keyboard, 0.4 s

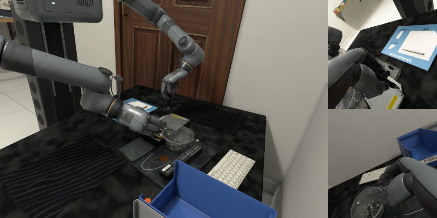R 8 333 573, 72 50 48, 55 -1 -83, 8, tips 17 29 123, 25 63 125, 6 44 75, -13 40 66. L 51 348 858, 1 100 -4, 89 1 46, 8, tips 16 -34 123, 25 -58 124, 6 -59 124, -14 -43 56. Base. Camera 960, 3 44 90, 100 -7 0

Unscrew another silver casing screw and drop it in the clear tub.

L> a3 s3 q45 x8
